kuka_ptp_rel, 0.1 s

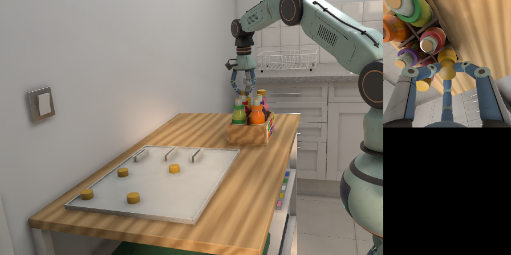R joints 46 49 53 4 74 13, 454 -472 176, 0 -1 -100, 49 -87 1, 27, tips 0 -21 145, 19 12 145, -18 11 144. Torso joints 305. Base. Camera 127 1021 478, 34 -90 -28, -94 -34 -8

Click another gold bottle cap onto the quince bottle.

PTP_REL {A1 0.00, A2 -0.05, A3 0.05, A4 0.01, A5 -0.01, A6 0.00}
GRIP(12.2)
SET_index({index_x -1.0, index_y 0.6, index_z -0.8})
SET_middle({middle_x 1.2, middle_y 0.2, middle_z -1.0})
